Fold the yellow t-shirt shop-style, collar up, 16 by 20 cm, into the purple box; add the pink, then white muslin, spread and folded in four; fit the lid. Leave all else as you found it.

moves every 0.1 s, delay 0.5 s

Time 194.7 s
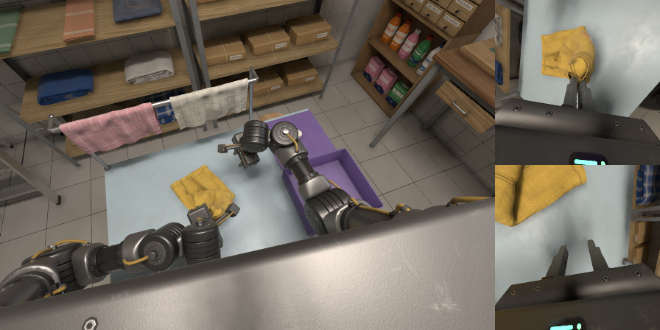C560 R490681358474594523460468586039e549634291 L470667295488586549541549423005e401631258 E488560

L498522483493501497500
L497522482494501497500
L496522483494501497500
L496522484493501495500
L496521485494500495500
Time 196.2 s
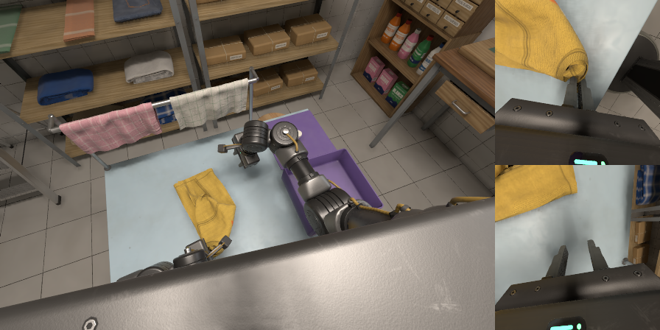C560 R490681358474594523460468586039e549634291 L468692274501596526543523413005e396636231 E488560

R492500488499500499500 L500501500
R487500480498500498500 L500502500
R484499475497500498500 L500503499
R480499472497499498500
R480500474497499497500 L500502500
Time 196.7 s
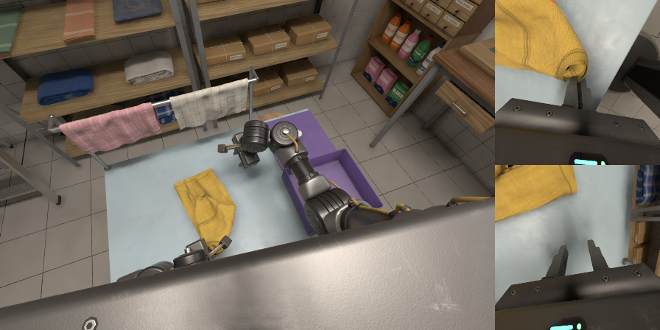C560 R490681358474594523460468586039e549634291 L468692274501596526543523413005e396636231 E488560

R487501483 L500502500
R495500494499500499503e497497506
Re503495515
R500500499499500500500e503494515
R492500490497500499500e491496502 L500501500
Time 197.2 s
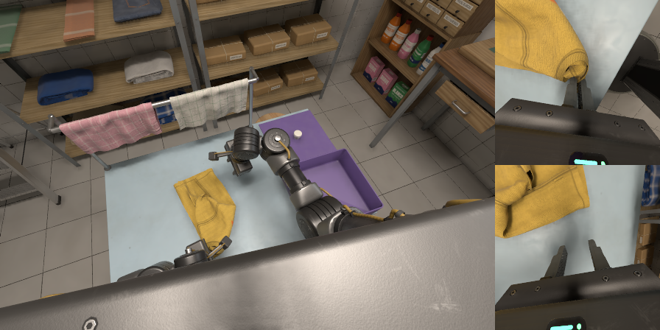C560 R483680347477595519458472586042e541635284 L468693274501596526543524413005e396636231 E488560

R484500482496499498500e481497494 L500502499
R485500484e486497501
Re499494514
Re508491523
Re512489527
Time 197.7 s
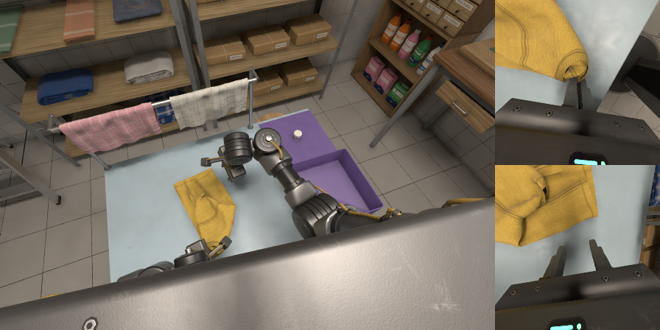C560 R480681343479596518458475587045e540633287 L468693274501596526543523413005e395636231 E488560

R501500501e514488528
Re514487528
Re514485528
Re514483528
Re513481528
